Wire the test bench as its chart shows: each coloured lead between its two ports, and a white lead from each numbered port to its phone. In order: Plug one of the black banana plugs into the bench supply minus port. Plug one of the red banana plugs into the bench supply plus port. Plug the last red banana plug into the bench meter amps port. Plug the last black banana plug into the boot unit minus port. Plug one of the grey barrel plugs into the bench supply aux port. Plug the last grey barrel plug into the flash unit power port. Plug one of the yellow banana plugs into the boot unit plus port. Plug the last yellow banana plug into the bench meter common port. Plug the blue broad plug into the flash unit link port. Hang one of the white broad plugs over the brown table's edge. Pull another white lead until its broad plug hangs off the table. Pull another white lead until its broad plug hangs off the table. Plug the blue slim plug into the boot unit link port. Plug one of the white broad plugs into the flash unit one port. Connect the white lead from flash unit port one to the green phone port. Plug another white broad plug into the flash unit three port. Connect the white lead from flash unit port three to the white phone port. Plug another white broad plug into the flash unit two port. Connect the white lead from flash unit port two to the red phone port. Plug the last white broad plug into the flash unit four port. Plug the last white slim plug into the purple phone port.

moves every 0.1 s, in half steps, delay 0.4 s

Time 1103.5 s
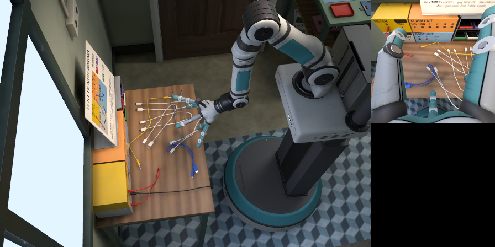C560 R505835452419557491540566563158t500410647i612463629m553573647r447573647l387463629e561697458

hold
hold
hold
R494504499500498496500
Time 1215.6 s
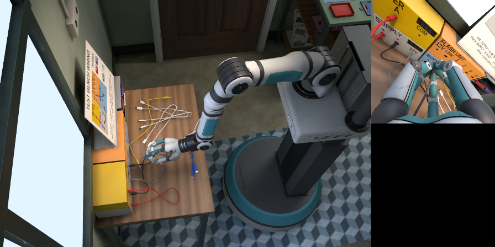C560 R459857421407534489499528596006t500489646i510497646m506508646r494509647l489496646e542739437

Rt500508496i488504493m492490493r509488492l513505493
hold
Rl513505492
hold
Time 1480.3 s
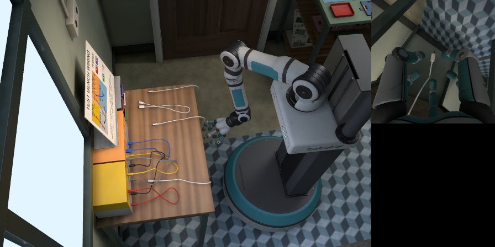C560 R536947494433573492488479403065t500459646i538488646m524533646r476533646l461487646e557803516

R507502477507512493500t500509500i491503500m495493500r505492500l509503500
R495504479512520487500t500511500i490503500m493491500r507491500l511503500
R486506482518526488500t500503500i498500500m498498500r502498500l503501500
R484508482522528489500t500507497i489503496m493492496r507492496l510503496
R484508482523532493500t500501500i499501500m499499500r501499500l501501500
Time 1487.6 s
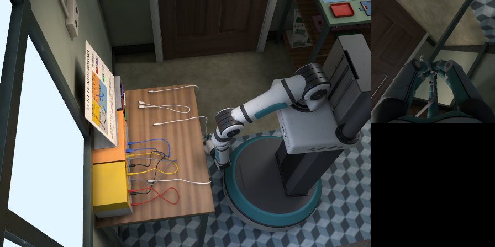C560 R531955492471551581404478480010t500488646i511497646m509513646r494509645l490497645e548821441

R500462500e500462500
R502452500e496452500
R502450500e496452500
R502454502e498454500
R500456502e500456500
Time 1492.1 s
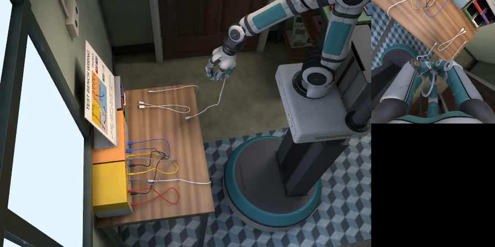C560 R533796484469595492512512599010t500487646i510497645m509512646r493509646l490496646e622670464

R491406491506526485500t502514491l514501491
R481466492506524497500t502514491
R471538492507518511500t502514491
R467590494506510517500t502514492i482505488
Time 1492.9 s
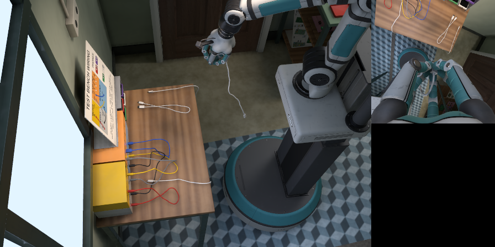C560 R528772481475597503546509589010t500487646i510497645m509512646r493509646l490496645e636671460

R467622494503498521500t502515491r504495497
R460614485505496521500t502514491l514501492
R450604478507494523500t502514491
R440594466507494527500t502514492
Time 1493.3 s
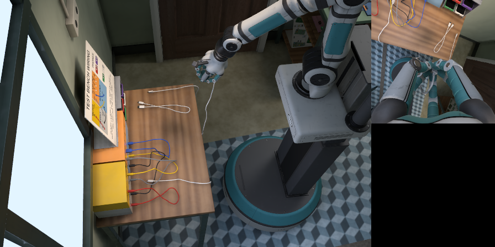C560 R520801480460592506545514588010t500487646i510496645m509512646r493509645l490496645e614671464

R431586455506492531500t502514492
R424576446508488535500t502514492
R417566439507488539500t502515491
R413560437507490543500t502515491
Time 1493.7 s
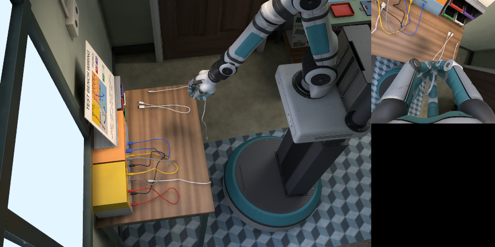C560 R509824475446584508540517590010t500487646i510496645m509512646r493509646l490496645e585679466

R415558437505490543500t502515491
R417556439504490545500t502515491
R419554441504492549500t502515491
R420552446504494549500t502515491
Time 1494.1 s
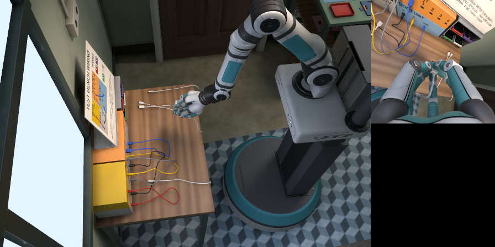C560 R490839462425566506527522594010t500487646i510496645m509512646r493509646l490496645e560698459

R424550450502494547500t502515491
R429544459501496540500t500513493i484505490m489485490r510487490l516506490
R435534472501498528500
R439524484500498518500
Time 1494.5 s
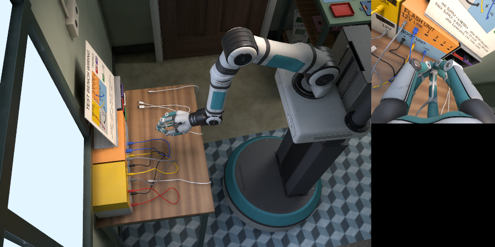C560 R471850448407537503514527595010t500487646i510496645m509512646r493509646l490496645e544726449

R438518492
R444516497
R456512499
R472508499
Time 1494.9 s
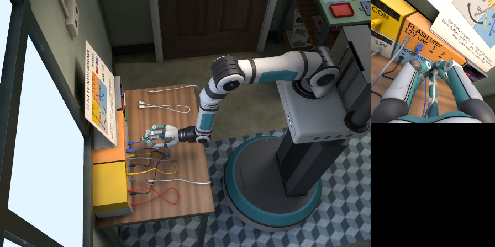C560 R456858441401516501506530595010t500487646i511497646m508513646r494508645l490497645e539747445

R488500501
R498498502
hold
hold
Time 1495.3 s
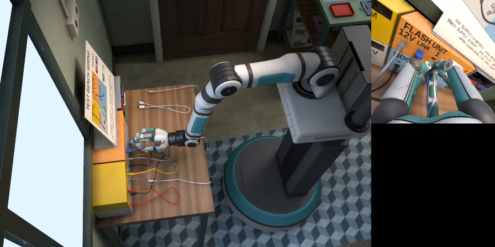C560 R446860440401515501505529595010t500487646i511497646m508513646r494508645l490497645e538753445

hold
hold
hold
hold
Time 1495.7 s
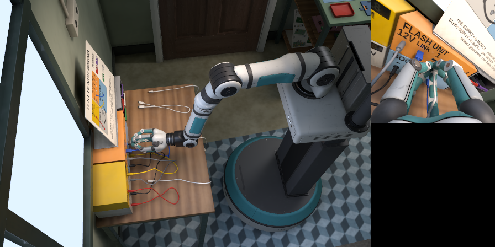C560 R445861440401516501505529595010t500487646i511497646m508513646r494508645l490497645e538754446

hold
hold
hold
hold
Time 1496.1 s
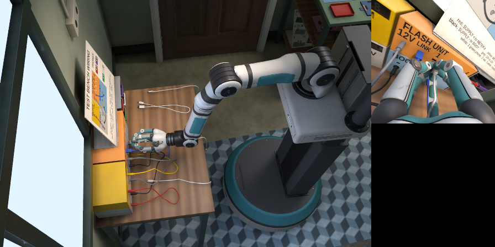C560 R445861440401516501505529595010t500488646i511497646m508513646r494508645l490497645e538754446

hold
hold
hold
hold
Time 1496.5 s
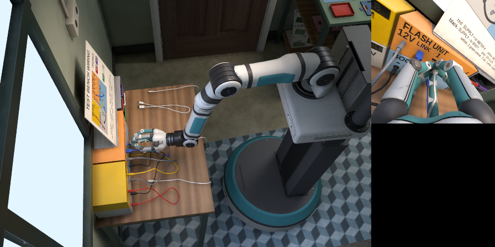C560 R445861440401516501505529595010t500488646i511497646m508513646r494508645l490497645e538754446

hold
hold
R498496504500496498500
R493496505500492496500
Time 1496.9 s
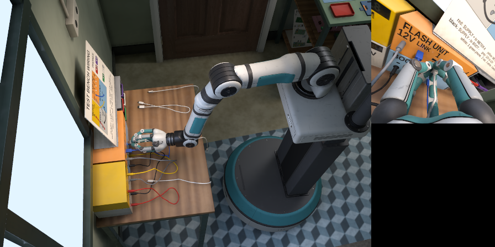C560 R445861440401516501505529595010t500488646i511497646m508513646r494508645l490497645e538754446

R489496507499490494500
R489496505499490494500
R491496505500494496500
R494496501
R494496499500498500500
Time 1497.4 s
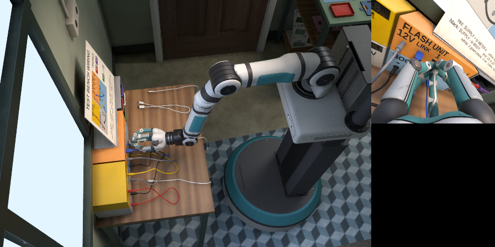C560 R444861440402518497502529596010t500488646i511497646m508513646r494508645l490497645e537752448

R494496499
R490496501
R488496501
hold
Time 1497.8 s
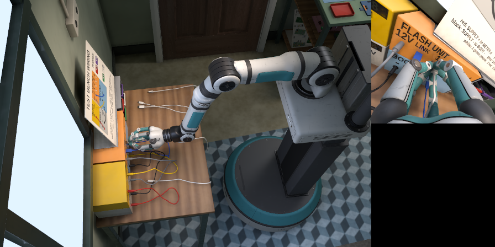C560 R442860440402520493499529596010t500488646i511497646m508513646r494508645l491497645e537752450

hold
R488496499
R486496498
R484496498
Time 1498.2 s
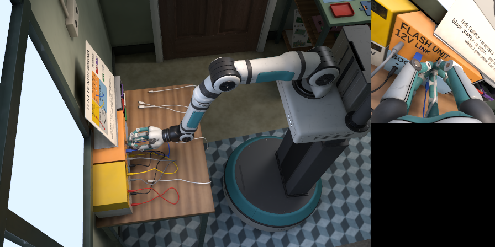C560 R442861440402520493499529596010t500488646i511497646m508513646r494508645l491497645e537752450

R484496500
R484494500
hold
hold
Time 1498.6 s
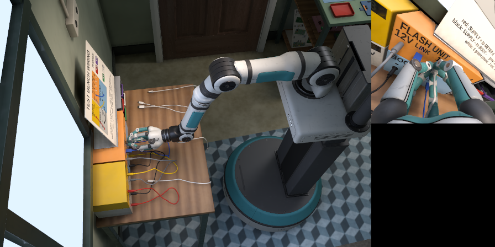C560 R441861440402520493499529596010t500488646i511497646m508513646r494509645l491497645e537752450

R482496498
R480496498
hold
R486494500
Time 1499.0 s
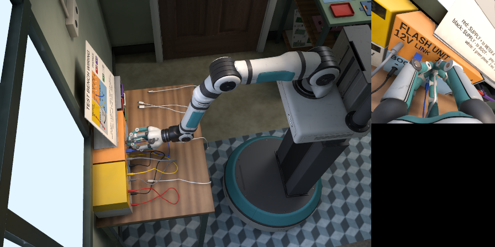C560 R441861440402521492499529596010t500488646i511497646m508513646r494509645l491497645e537753450

hold
hold
hold
R494494501
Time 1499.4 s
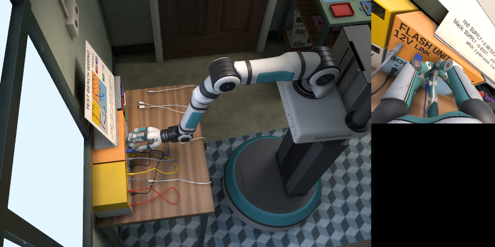C560 R440861440402521493499529596009t500488646i511497646m508513646r494508645l490497645e537753450

R502494502
R502494502t500508495i490503493m494489493r506493494l510503493
R502494502t500499498i500499498m499497497r500501498l499499498
Rt500493500i508497501m504503500r495507501l491497501
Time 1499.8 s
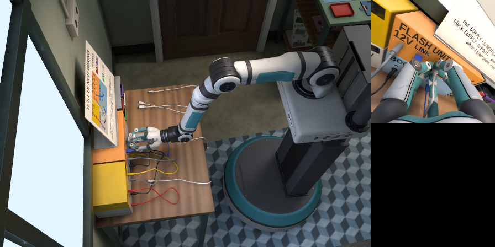C560 R440861440402520493499529596009t500488646i511497646m508513646r493508645l490497645e537753450

Rt500492500i509497501r495508501l490497501
Rt500493501i509497502m505504502r495508502l491497502
Rt500497501i504499501m503502501l493498501
Rm501501501r499502501l495498501
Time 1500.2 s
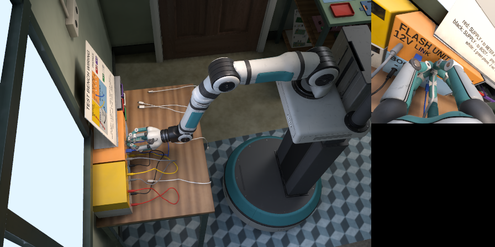C560 R440861440402520493499529596012t500486646i511496645m508513646r492509645l489496645e537752450

R504500502
R516494504
R530488504t500498500i502499500m501502500r500501500l497499500
R544480503t500495500i505498500m503504500r497504500l494498500
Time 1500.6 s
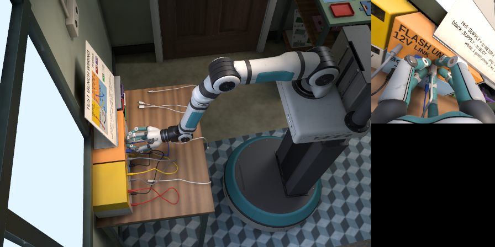C560 R440860440402520492498529596027t500479647i520494647m513517647r487517647l479493647e537752450

R554472505500500498500t500494500i506498500m504506500r496505500l493498500
R564452508501500492500i505498500r497504500l496499500
R571434511503500488500m502503500l500500499
R585430515516496486500l502501500
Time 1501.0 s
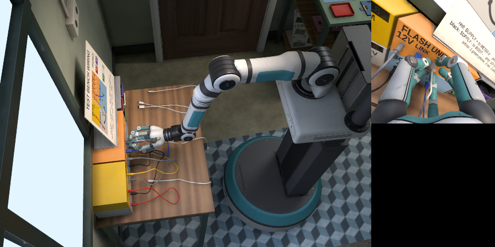C560 R444859440402520492499529596028t500478647i520494647m513517647r487518647l476492647e537750450

R597440518532490484500
R602476525557478483500
R599512530579468484500
R595532532587462483500
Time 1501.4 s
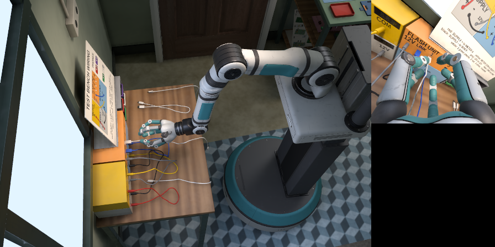C560 R461846443404528493500524597039t500473647i526491647m516522647r484522647l472491646e542729450

R591538529587456483500
R591542531585452484500
R593542532581450484500
R593542530579446482500
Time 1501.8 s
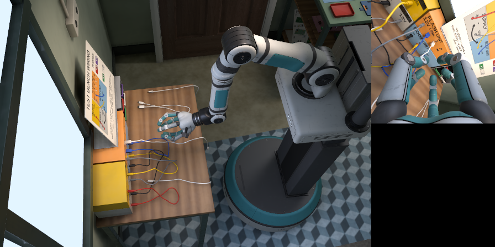C560 R480846448409542492483480596039t500473647i526491647m516523647r484522647l473492647e546719453

R593542530579444482500
R595542532575440483500
R597542532571436481500
R595542532569434480500
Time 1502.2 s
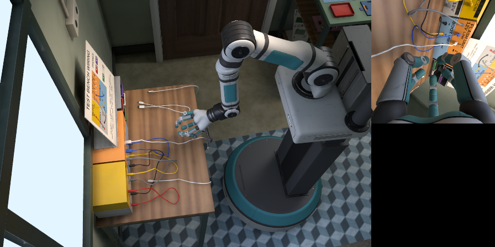C560 R503857455420559492444431547039t500473647i526491647m517523647r484522647l473492647e546718460

R593544530565434482500
R587552529557436483500
R575560526550438484500t500499500i501500500
R554564521540448487500t500495500i504499500m502503500r497503500l496499500
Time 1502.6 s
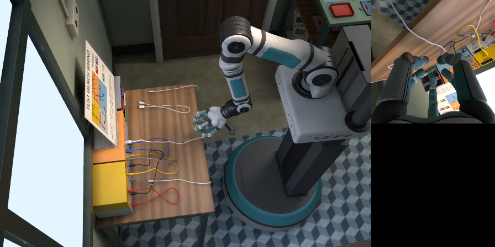C560 R524867462432573493430433476039t500473647i526491647m517523647r484522647l473492647e544722467

R531566514527460491500t500492500i507498500m504506500r495506500l493497500
R515566508521470495500t500491500i509497500m505507500r494508500l491497500
R507568507517474496500m504506500r496506500
R501568504514478500500
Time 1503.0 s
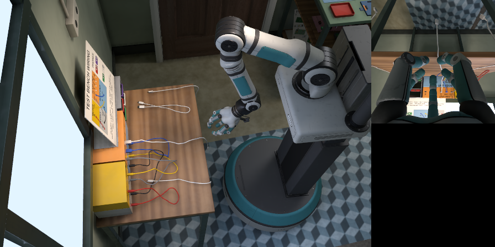C560 R540880467443582495447459426041t500471647i527491647m517523647r484523647l473492647e541733476

R498568504512480501500
R496568503510482501500
R495568505512482501500
R496566503512482501500
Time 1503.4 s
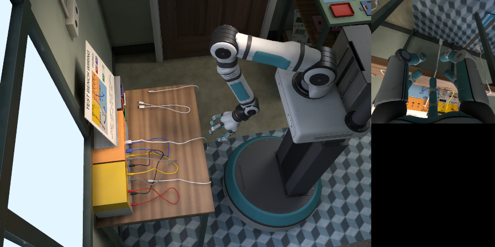C560 R542895469446584494463471412058t500463647i535488647m522530647r478530647l465489647e538748480

R496566503512482503500
R496554503510484503500
R498538502508490501500
R500518502504494500500
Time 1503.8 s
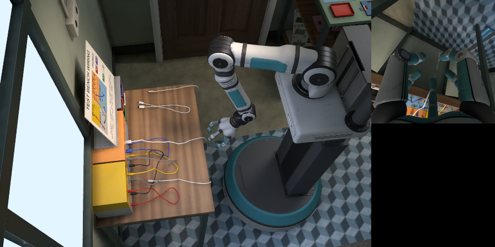C560 R540910469446584494476478405059t500463647i536488647m522530647r478530647l464488647e538763481

hold
R502498500
hold
hold
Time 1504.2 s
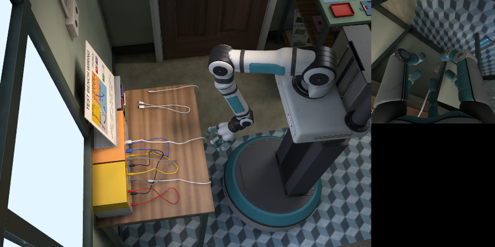C560 R540919470445584494485483403059t500463647i536488647m522530647r478530647l464488647e539771481

hold
R514488502t500504500i497501500m498497500r502497500l504501500
R526478501500504500500t500506500i495502500m497495500r503495500l505502500
R525474491503516494500t500506500m497495500r503496500l505502500
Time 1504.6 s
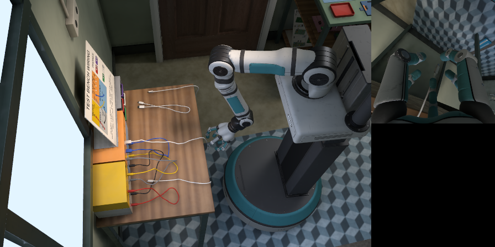C560 R539920470445584494485483403059t500463647i536488647m522530647r478530647l464488647e539772481

R519474476503530490500t500506500i495502500m497495500r504495500l506502500
R512476465505538491500t500505500i495502500m497496500r504496500l506502500
R506482465507542495500t500501500i498501500m499499500r501499500l502500500
R496490467506542501500t500505498i493502498m495494497r504494497l507502497
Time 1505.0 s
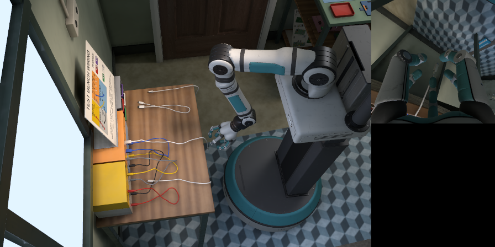C560 R543916469447585497480484403050t500468647i532490647m520527647r480527647l468490647e538769478

R488496470505540505500t500501500i498500500m499499500r501499500l501500500
R478506481504526502500i498500500m499499500
R473514491r499501501
R480510500500502500500t500499500
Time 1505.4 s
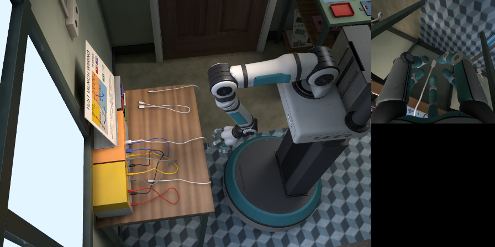C560 R545912463452586515452489413041t500472647i528491646m517523647r483523647l473491647e538764446

hold
hold
hold
R502500502
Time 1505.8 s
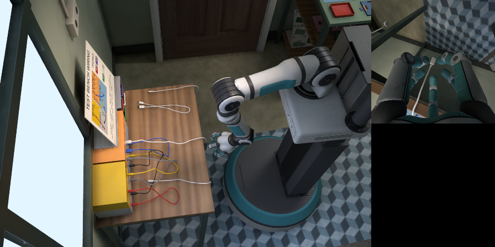C560 R540914460453585522442489419039t500473647i526491646m516522646r484522647l474491647e540764437

hold
hold
hold
R494508503500500502500
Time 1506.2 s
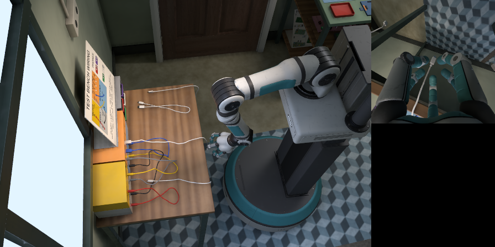C560 R540914460453585522442489419039t500472647i526491646m516522646r484522647l474491647e540764437

R483518506
R477526509498502504500
R474530511498502504500
R479528509500502504500
R481520506
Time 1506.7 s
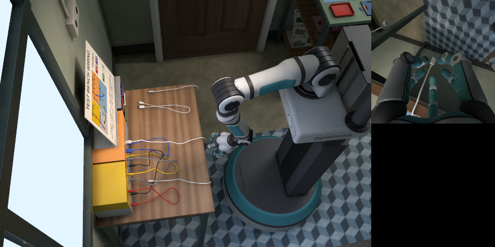C560 R539916460452585522442489419039t500472647i526491646m516522646r484522647l474491647e540766439

R489510505
R498502504
hold
hold
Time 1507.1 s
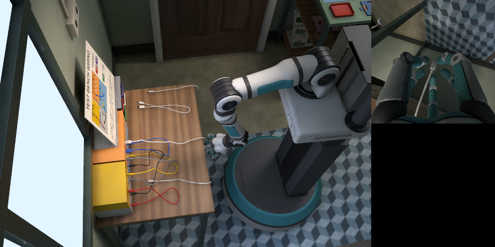C560 R533922462451584522441487420039t500472647i526491646m516522646r484522647l474491647e539772442

hold
Rt500504500i497501500m498497500r502497500l504501500
Rt500505500i496502500m497496500r503496500l505502500
Rt500505500i496502500l506502500
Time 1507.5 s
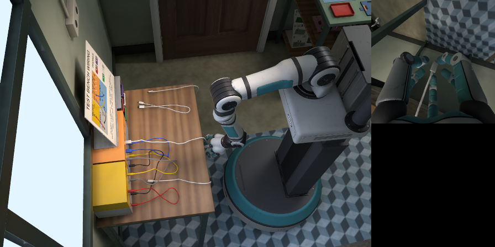C560 R532923462450584522441487420039t500472647i526491646m516522646r484522647l474491647e539772443

Rt500505500i495502500m497496500r503496500l506502500
Rt500505500i495501500m497496500r503496500l506502500
Rt500505500i495501500m497496500r503496500l506502499
Rt500505500i495501500m497496500r503496500l506502499
Rt500505500i495502500m497496500r503496500l506502500
Rt500505500i495502500m497496500r503496500
